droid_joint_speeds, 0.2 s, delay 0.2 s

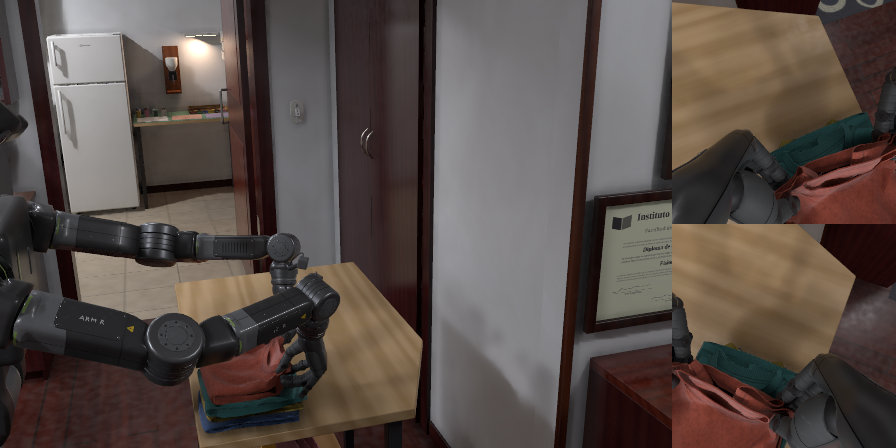R joints 69 11 -55 45 71 -91 42, 555 -66 105, -65 38 -65, 70 -1 -71, 0, tips 15 35 125, 22 50 126, 2 47 125, -12 47 121, -28 88 110. L joints 71 11 -59 42 75 -90 39, 557 74 104, -67 -36 -65, -70 1 71, 2, tips 15 -29 124, 18 -47 124, 4 -46 125, -12 -47 121, -28 -58 109. Torso joints 312. Base. Camera 305 -1362 834, 26 92 -30, 96 -28 -3

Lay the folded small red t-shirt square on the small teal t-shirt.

[0.01, -0.04, 0.00, -0.10, 0.02, -0.03, -0.02, 1.00, 0.000, 0.000, 0.000, 0.000, 0.000, 0.000, 0.000, 0.000, 0.000, 0.000, 0.000, 0.000, 0.000, 0.000, 0.000, 0.03, -0.09, -0.01, -0.21, 0.01, -0.03, -0.10, 1.00, 0.000, 0.000, 0.000, 0.000, 0.000, 0.000, 0.000, 0.000, 0.000, 0.000, 0.000, 0.000, 0.000, 0.000, 0.000, 0.000, 0.000, 0.000, 0.00]
